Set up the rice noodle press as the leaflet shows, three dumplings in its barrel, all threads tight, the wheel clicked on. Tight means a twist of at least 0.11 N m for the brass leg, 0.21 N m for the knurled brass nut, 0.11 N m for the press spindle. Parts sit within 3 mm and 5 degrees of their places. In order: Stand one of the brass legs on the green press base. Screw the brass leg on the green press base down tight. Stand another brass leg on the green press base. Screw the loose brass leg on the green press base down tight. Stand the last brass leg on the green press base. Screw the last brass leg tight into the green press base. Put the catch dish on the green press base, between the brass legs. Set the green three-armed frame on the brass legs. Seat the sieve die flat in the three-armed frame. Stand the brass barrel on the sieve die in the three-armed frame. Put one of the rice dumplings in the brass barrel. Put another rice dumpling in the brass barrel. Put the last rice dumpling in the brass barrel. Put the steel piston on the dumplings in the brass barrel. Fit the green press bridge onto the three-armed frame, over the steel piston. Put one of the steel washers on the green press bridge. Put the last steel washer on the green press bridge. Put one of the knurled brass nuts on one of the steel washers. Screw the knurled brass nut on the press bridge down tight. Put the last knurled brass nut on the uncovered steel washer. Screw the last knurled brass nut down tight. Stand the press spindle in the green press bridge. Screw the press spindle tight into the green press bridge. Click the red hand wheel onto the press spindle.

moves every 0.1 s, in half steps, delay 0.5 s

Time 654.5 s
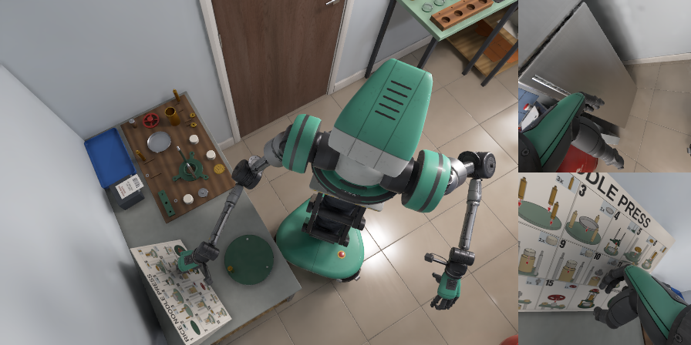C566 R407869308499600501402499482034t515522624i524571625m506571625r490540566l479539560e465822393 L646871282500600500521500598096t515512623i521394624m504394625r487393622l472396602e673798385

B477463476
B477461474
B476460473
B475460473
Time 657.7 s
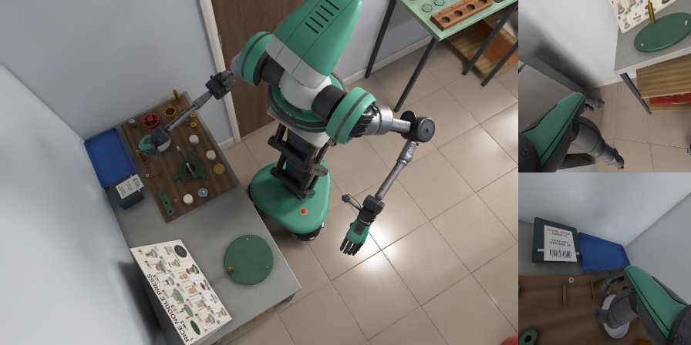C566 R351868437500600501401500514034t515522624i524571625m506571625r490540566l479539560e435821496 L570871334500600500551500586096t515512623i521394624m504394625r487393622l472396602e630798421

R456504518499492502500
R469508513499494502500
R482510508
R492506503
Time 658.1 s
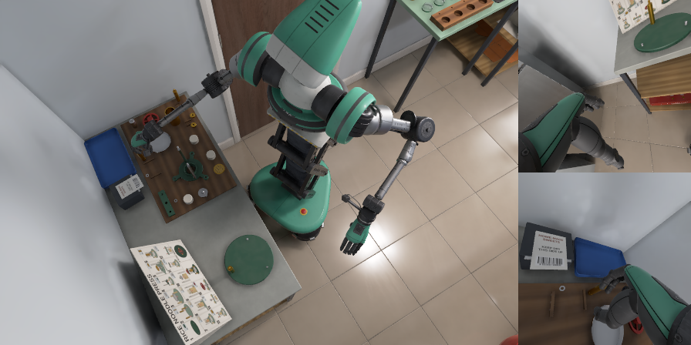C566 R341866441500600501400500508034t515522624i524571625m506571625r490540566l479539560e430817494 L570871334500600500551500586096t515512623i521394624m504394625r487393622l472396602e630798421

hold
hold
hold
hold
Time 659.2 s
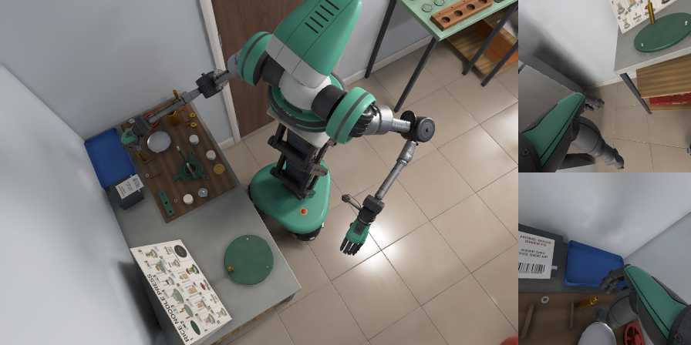C566 R331867444500600500400500502034t515522624i524571625m506571625r490540566l479539560e427814492 L570871334500600500551500586096t515512623i521394624m504394625r487393622l472396602e630798421

R501546498t500502500i500498500m500497500
R500536500i499500500m500499500
R500524500t500507499i499497500m500497499r500501499l500500499
R502514501t500502500i500497500m500498500r500501500l500501500
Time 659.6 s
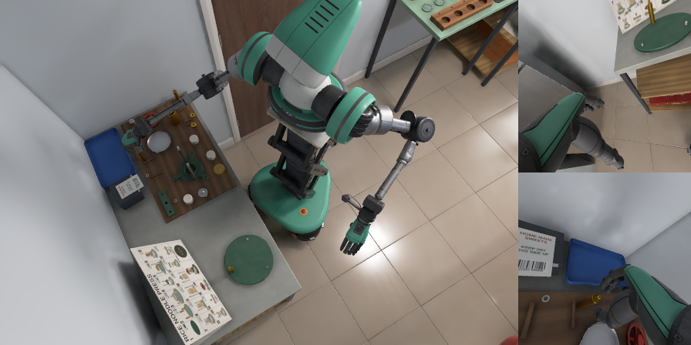C566 R331873444500600500400500502034t515522624i524571625m506571625r490540566l479539560e427814489 L570871334500600500551500586096t515512623i521394624m504394625r487393622l472396602e630798421

Rt500504499i500498500m500497499l500500499
Rt500499501m500499501r500500501l500500501
Rt500501500m500499500l500499500
Rt500506499i500497499m500497499r500500498l500500499
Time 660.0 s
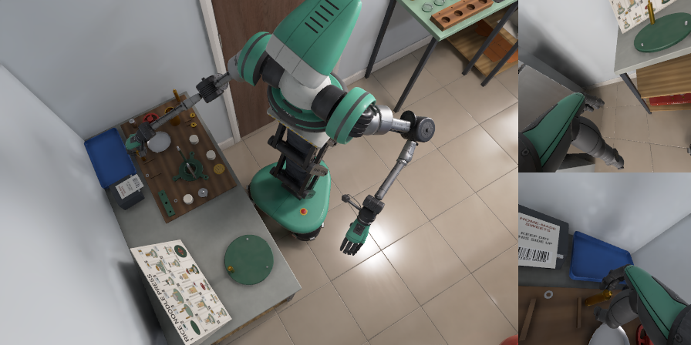C566 R331882444500600500400500501031t515524624i523571625m506570625r490540566l479539560e427815486 L570871334500600500551500586096t515512623i521394624m504394625r487393622l472396602e630798421

Rt500503500i501496500m500496500r500499500l501500500
Rt500502501m500496501r500500501
Rt500501501i500498501m500497501r500500501l500500501
Rt500503500i500496500m500495500
Rt500504500i500496500m500494500
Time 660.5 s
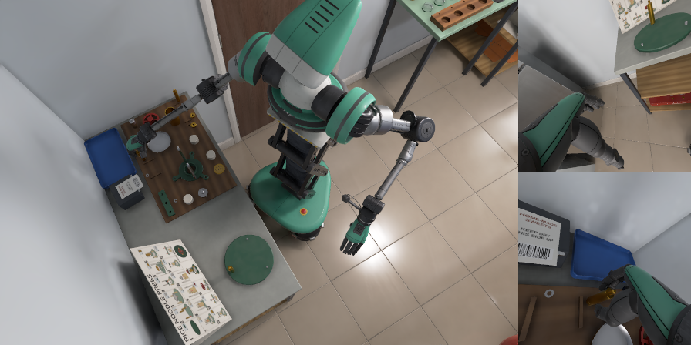C566 R331883444500600500400500501026t515527624i523568625m506567625r490540566l479539559e428815486 L570871334500600500551500586096t515512623i521394624m504394625r487393622l472396602e630798421

Rt500504500i500495500m500494500
Rt500502499i499499500m500499499
Rt501509497i499497499m500497497r500500498l500500498
Rt501515495i499495498m500494496r500500497l501500497
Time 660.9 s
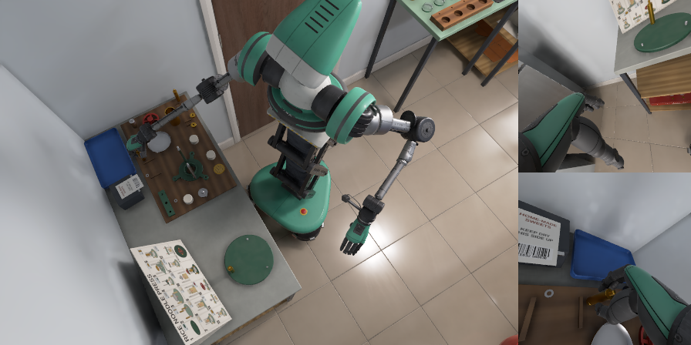C566 R331883444500600500400500501018t515531624i524565625m506563626r490540566l479539560e427815486 L570871334500600500551500586096t515512623i521394624m504394625r487393622l472396602e630798421

Rt501517494i499493497m500492496
Rt501513496i499493498m500493497r500500497l501501497
Rt500510497i499494498m500494498r500500497
Rl501501498
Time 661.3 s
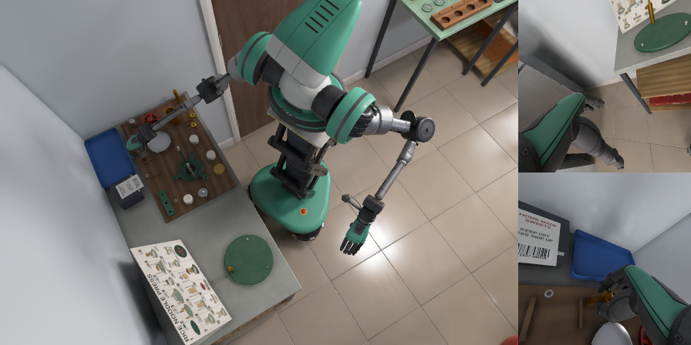C566 R331883444500600500400500501015t515531625i524562626m506560626r490540566l478539560e427815486 L570871334500600500551500586096t515512623i521394624m504394625r487393622l472396602e630798421

Rr500500497l500500498
Rl500500498
R500496500
R501488498r500501497l500501498
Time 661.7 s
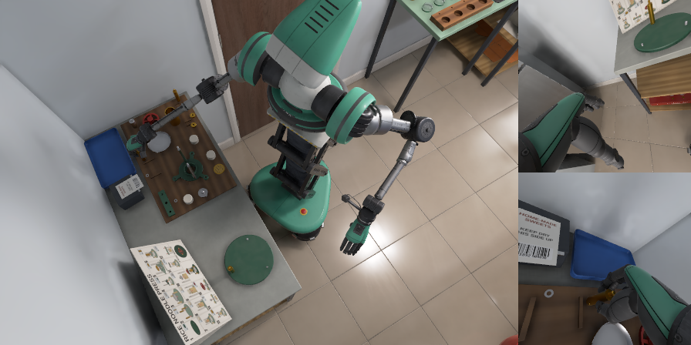C566 R331883444500600500400500501013t516534624i524562625m507560625r490540562l479540556e427815486 L570871334500600500551500586096t515512623i521394624m504394625r487393622l472396602e630798421

R504476495500498500500
R515464491500494500500
R528454486500492500500
R542446476500486500500t501512496m499493497r499501499l500501499
R556440469498480499500t501514496i499493498m499492497
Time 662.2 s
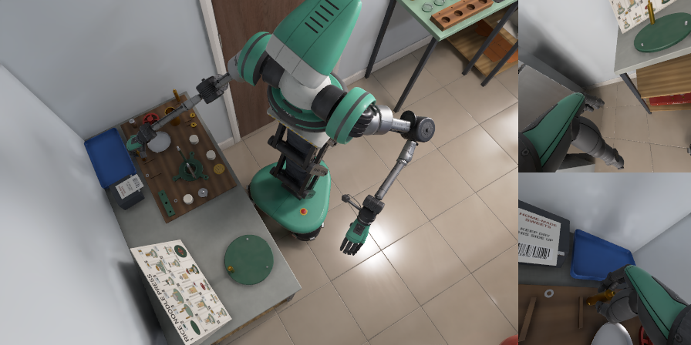C566 R331883444500600500400500501013t516533624i524562625m507560625r491540559l479540553e428815486 L570871334500600500551500586096t515512623i521394624m504394625r487393622l472396602e630798421

R568438461501478498500t501515495i498492498m499491496r499502499e512502548
R574440457501476498500
R577442456499474497500
R576440458499472497500i499492497
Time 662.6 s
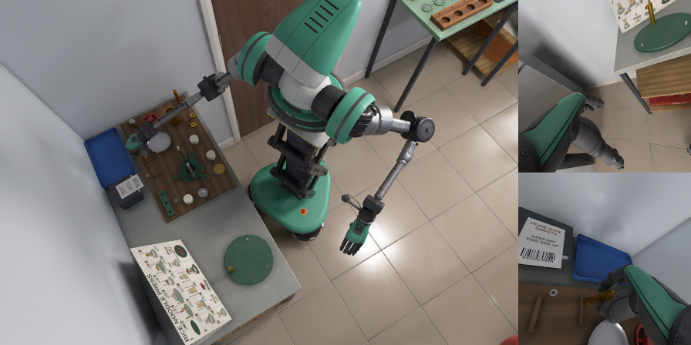C566 R336875441500600500400500497013t516533624i524562625m507560625r491541557l479541552e430817493 L570871334500600500551500586096t515512623i521394624m504394625r487393622l472396602e630798421

R577440456501472498500
R577440456501474498500
R578440459499474497500
R576440458499474497500
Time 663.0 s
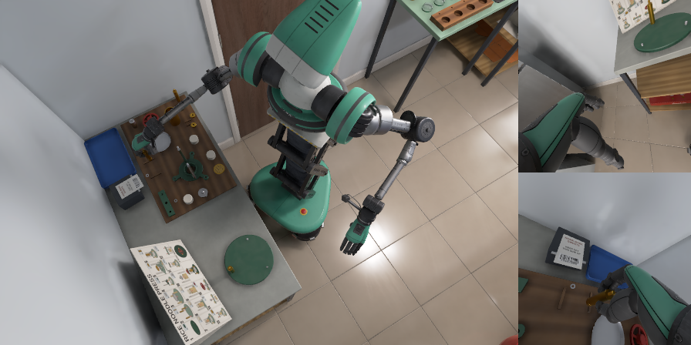C566 R351862433499600500402499480012t516534624i523562625m506559625r490543556l478542551e433818503 L570871334500600500551500586096t515512623i521394624m504394625r487393622l472396602e630799421

R577442456501474498500
R579446455501474498500
R579458455500472500500
R581472456498472499500
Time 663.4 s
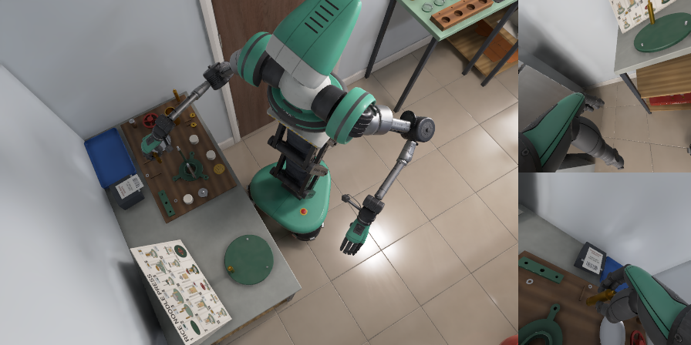C566 R367849424499600500408500461012t516534624i524562625m506559625r490543556l478542551e434817506 L570871334500600500551500586096t515512623i521394624m504394625r487393622l472396602e630799421

R581494456499472497500
R579516457501474498500
R573540461500476500500
R567556463498476499500
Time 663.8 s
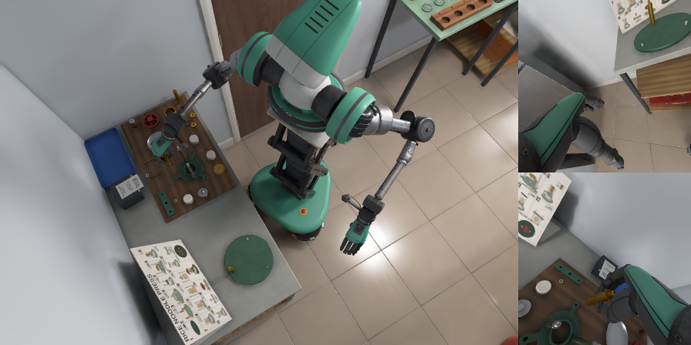C566 R385838415499600500418500443012t516534624i524562625m506559625r490543556l478542551e433817505 L570871334500600500551500586096t515512623i521394624m504394625r487393622l472396602e630799421

R564568466501478498500
R562576470501480498500
R560578471498480499500
R560576471498480499500
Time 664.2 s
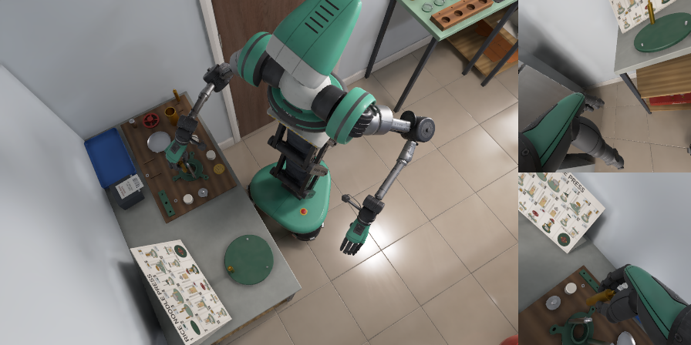C566 R402839406499600501431500428012t516534624i524562625m506559625r490543556l478542551e435819503 L570871334500600500551500586096t515512623i521394624m504394625r487393622l472396602e630799421

R554568475500482500500
R544558477500484500500
R533544483498488499500
R524528488498492499500
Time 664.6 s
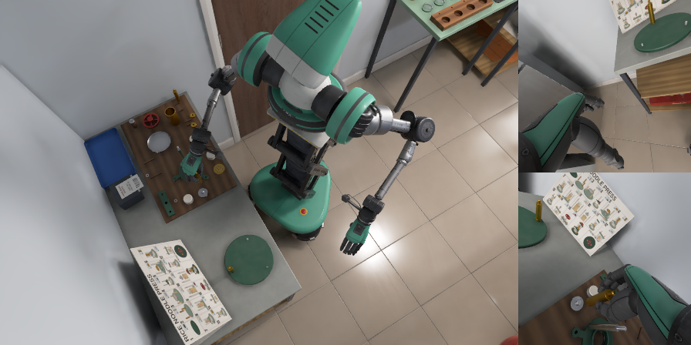C566 R416854399500600501443501418012t516534624i524562625m506559625r490543556l478542551e441824501 L570871334500600500551500586096t515512623i521394624m504394625r487393622l472396602e630799421

R513514495
hold
hold
hold
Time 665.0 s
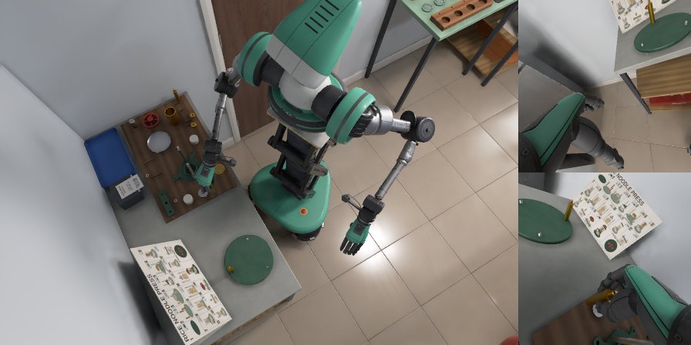C566 R426868393500600501455501411012t516534624i524562625m506559625r490543556l478542551e445827499 L570871334500600500551500586096t515512623i521394624m504394625r487393622l472396602e630799421

hold
Rt500515495m500493497
R499498502
hold
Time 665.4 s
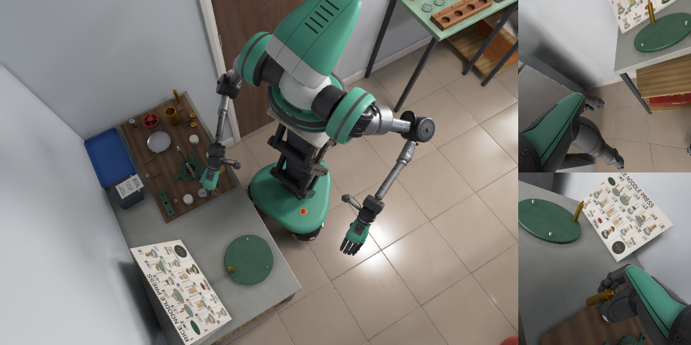C566 R429871392500600500457500410012t516534624i524562625m506559625r490543556l478542551e446828499 L570871334500600500551500586096t515512623i521394624m504394625r487393622l472396602e630799421

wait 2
B501502502
B506510509
B512522519
B517533529
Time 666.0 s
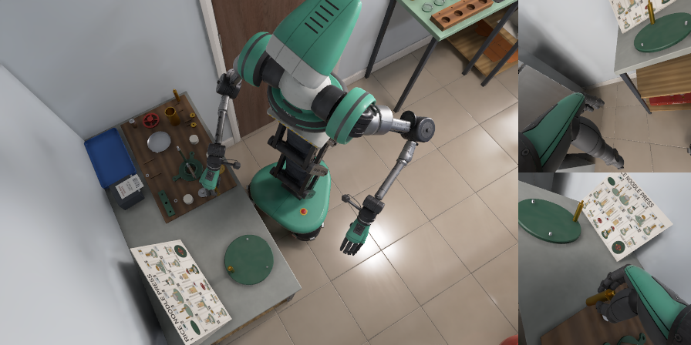C566 R429871392500600500457500410012t515534624i524562625m506559625r490543556l478542551e446828499 L570871334500600500551500586096t515512623i521394624m504394625r487393622l472396602e630799421

B521542537
B525549543
B527554547
B528556549
B527555549
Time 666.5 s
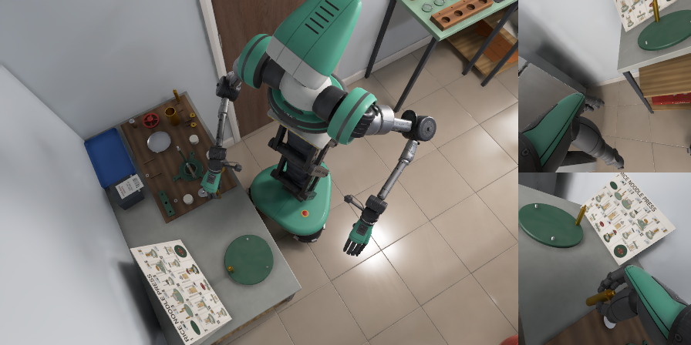C566 R433871383501600499460500408012t515534624i524562625m506559625r490543556l478542551e447828486 L577870331501600499548501588096t515512623i521394624m504394625r487393622l472396602e635799418

B526552546
B523546541
B520538534
R496496505 B515528525
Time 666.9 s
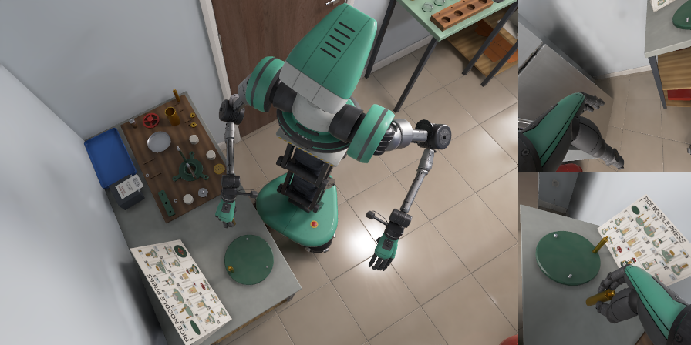C566 R454871347500600500473500404012t515534624i524562625m506559625r490543556l478542551e453828451 L603871315500600500536500593096t515512623i521394624m504394625r487393622l472396602e649799410

B509517515
hold
hold
R495498507
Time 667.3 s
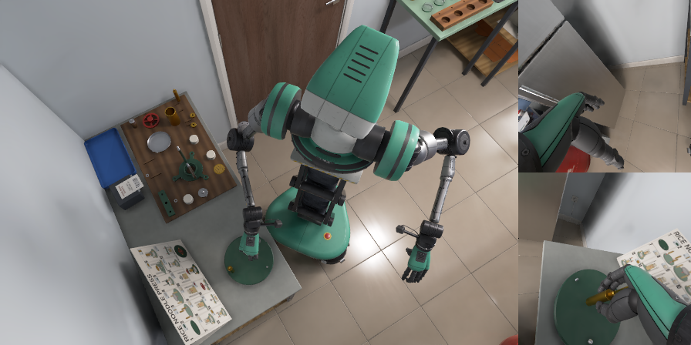C566 R479872316500600501486501401012t515534624i524562625m506559625r490543556l478542551e463828422 L631872304500600500523500597096t515512623i521394624m504394625r487393622l472396602e663799406

hold
hold
hold
hold
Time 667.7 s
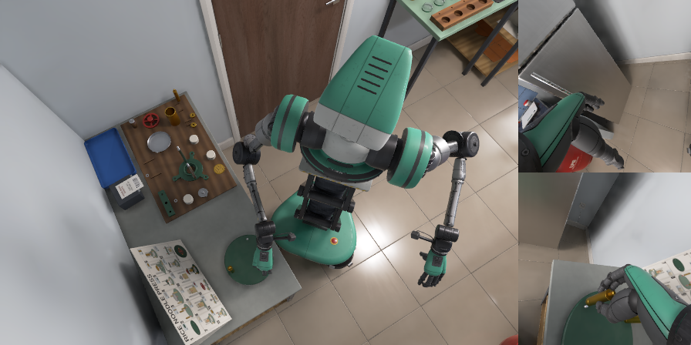C566 R486871309500600501489501401012t515534624i524562625m506559625r490543556l478542551e466828416 L639871302500600500519500598096t515512623i521394624m504394625r487393622l472396602e666798405

hold
hold
hold
hold
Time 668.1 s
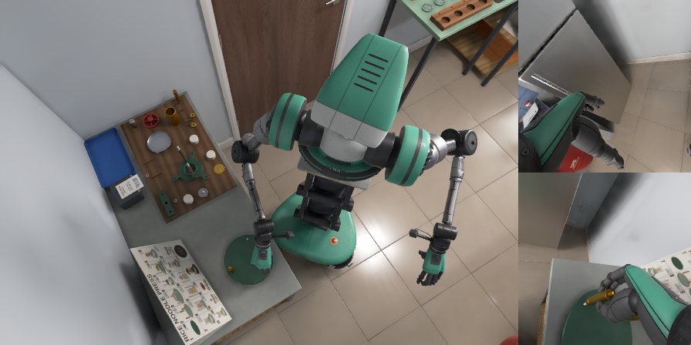C566 R486871309500600500489500401012t515534624i524562625m506559625r490543556l478542551e466828416 L638871302500600500519500598096t515512623i521394624m504394625r487393622l472396602e666799405

hold
hold
hold
hold
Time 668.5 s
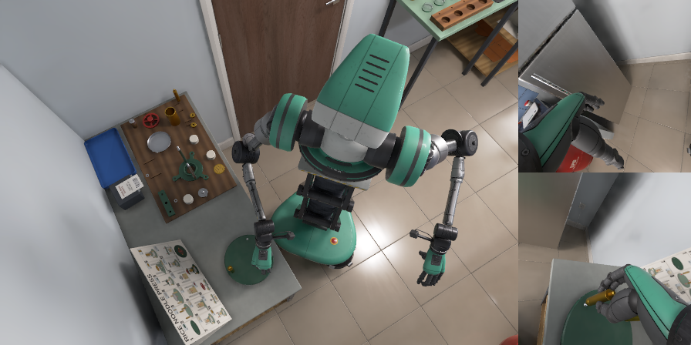C566 R485871309500600500489500401012t515534624i524562625m506559625r490543556l478542551e466828416 L638871303500600500519500598096t515512623i521394624m504394625r487393622l472396602e666799405

hold
hold
R500502500
R498508499
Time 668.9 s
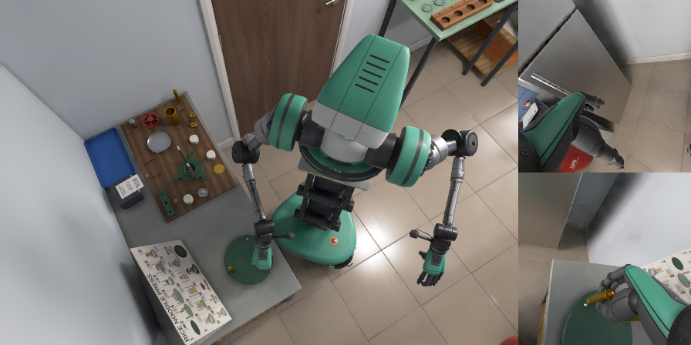C566 R486871309500600500489500401012t515534624i524562625m506559625r490543556l478542551e466828416 L638871303500600500519500598096t515512623i521394624m504394625r487393622l472396602e666799405

R494512498
R493514497
R493512495
R495510496
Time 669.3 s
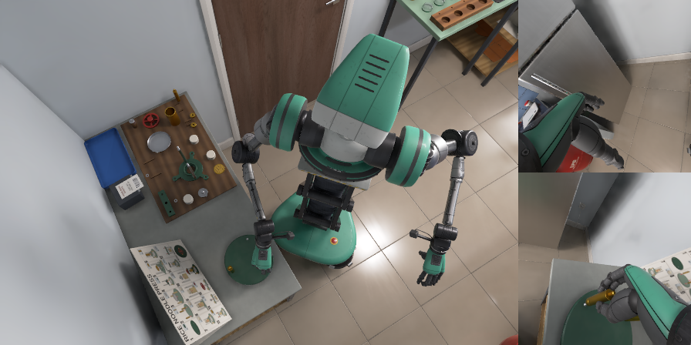C566 R485872309500600500489500401012t515534624i524562625m506559625r490543556l478542551e466828416 L638871303500600500519500598096t515512623i521394624m504394625r487393622l472396602e666799405

hold
hold
hold
hold
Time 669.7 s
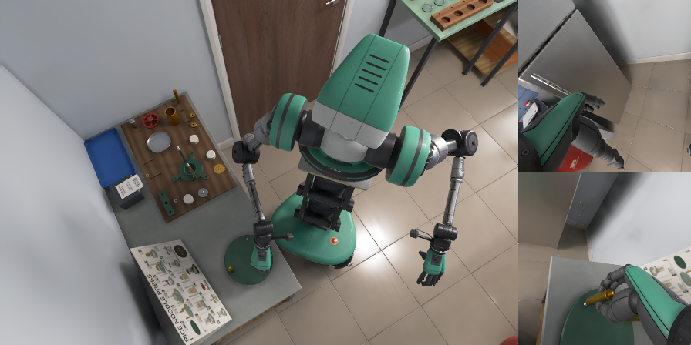C566 R484875308500600500489500401012t515534624i524562625m506559625r490543556l478542551e466828415 L638871303500600500519500598096t515512623i521394624m504394625r487393622l472396602e666799405

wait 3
R501502503
R503508503
R503510503
R501510503
R500508500
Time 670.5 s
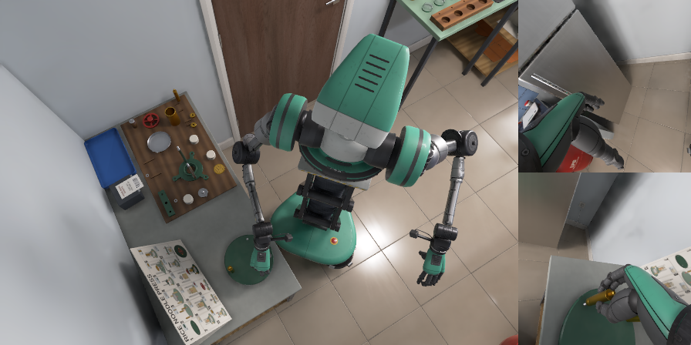C566 R484876308500600500489500401012t515534624i524562625m506559625r490543556l478542551e466828415 L638871303500600500519500598096t515512623i521394624m504394625r487393622l472396602e666799405

R498508499
R499510502
R499512502
Rt502514495i498491497
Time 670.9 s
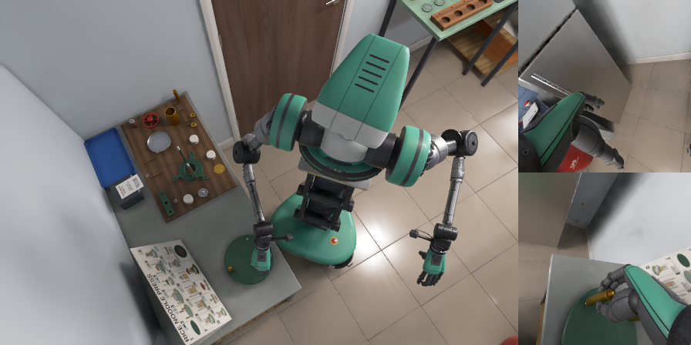C566 R484878309500600500489500401012t515534624i524562625m506559625r490543556l478542551e467828416 L638871303500600500519500598096t515512623i521394624m504394625r487393622l472396602e666799405

hold
hold
R500508504
R500504504
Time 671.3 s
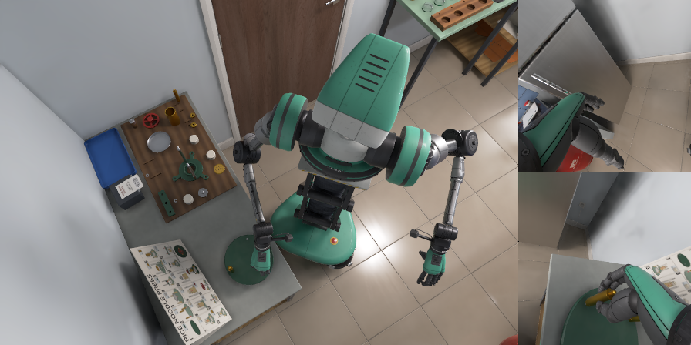C566 R484878308500600499489500401011t515534624i524562625m506559625r490543556l478542551e467828416 L639871303500600500519500598096t515512623i521394624m504394625r487393622l472396602e666799405

R498500504
R499496502
R499494502
R500490500
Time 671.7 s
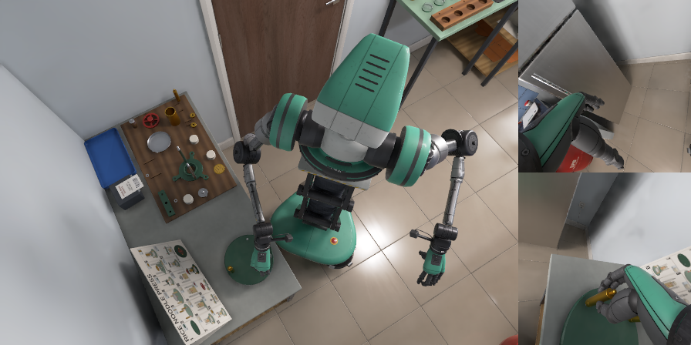C566 R484878308500600500489500401011t515534623i524562625m506559625r490543556l478542551e467828416 L639871303500600500519500598096t515512623i521394624m504394625r487393622l472396602e666799405

hold
hold
hold
hold
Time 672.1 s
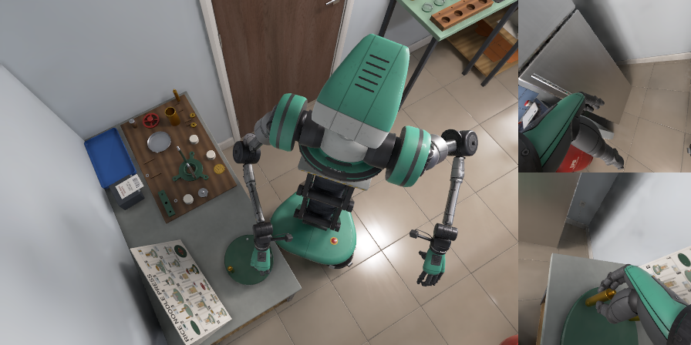C566 R484878309500600500489500401012t515534624i524562625m506559625r490543556l478542551e466828416 L638871303500600500519500598096t515512623i521394624m504394625r487393622l472396602e666799405

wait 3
R503498499
R503500497
R502504496
R499504497
R498504499
R498506499
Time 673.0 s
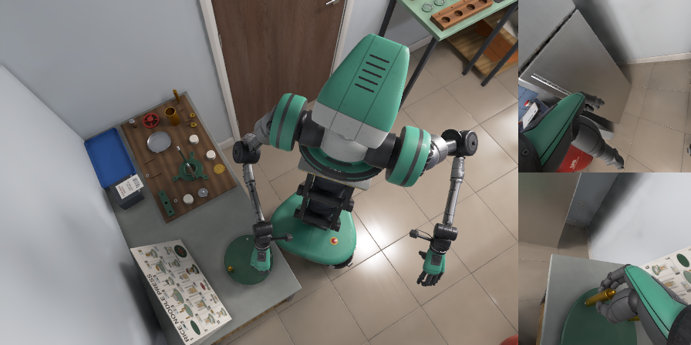C566 R484877309500600500489500401012t515534624i524562625m506559625r490543556l478542551e466828416 L638871303500600500519500598096t515512623i521394624m504394625r487393622l472396602e666799405

R500508500
R501508503
hold
hold
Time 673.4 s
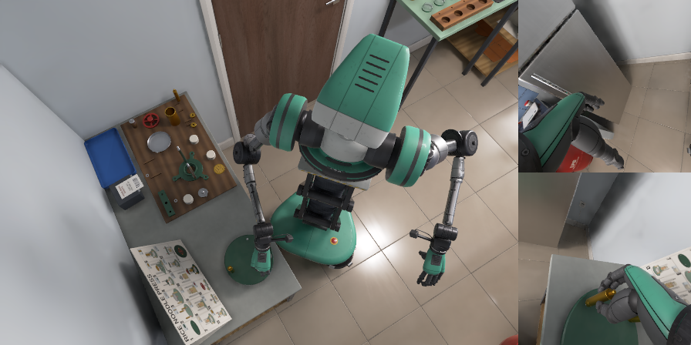C566 R484878308500600500489500401012t515534624i524562625m506559625r490543556l478542551e467828415 L638871303500600500519500598096t515512623i521394624m504394625r487393622l472396602e666799405

hold
R499506502
R499502502
R499498502
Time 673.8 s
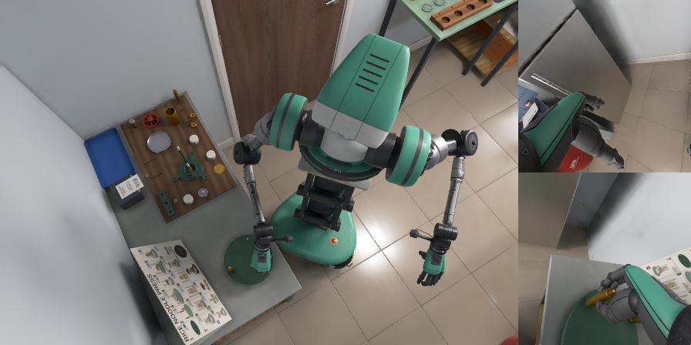C566 R484878308500600500489500401011t515534623i524562625m506559625r490543556l478542551e467829415 L639871303500600500519500598096t515512623i521394624m504394625r487393622l472396602e666799405

R499494502
R499490502
R500490500
hold
hold
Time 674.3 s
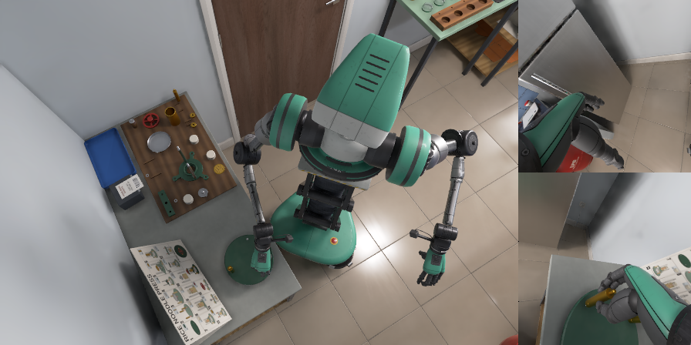C566 R484878308500600500489500401012t515534623i524562625m506559625r490543556l478542551e467829415 L638871303500600500519500598096t515512623i521394624m504394625r487393622l472396602e666799405

hold
hold
hold
hold
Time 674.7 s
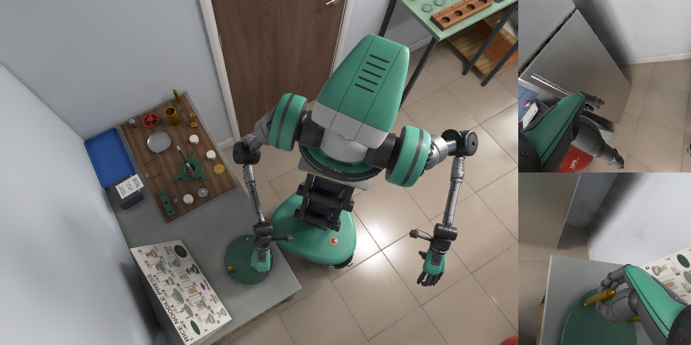C566 R484877308500600500489500401012t515534623i524562625m506559625r490543556l478542551e467828415 L638871303500600500519500598096t515512623i521394624m504394625r487393622l472396602e666799405

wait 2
R499502502
R499504502
R498506499
R498506499
R500506500
R499506502t501514496
R499508502
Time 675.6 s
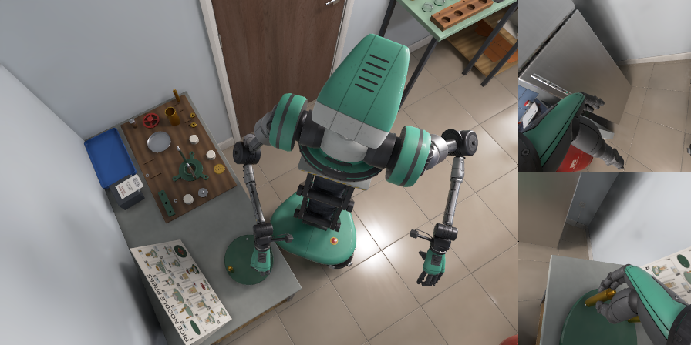C566 R484877308500600500489500401012t515534623i524562625m506559625r490543556l478542551e467828415 L638871303500600500519500598096t515512623i521394624m504394625r487393622l472396602e666799405

hold
hold
R501504503
R501502503
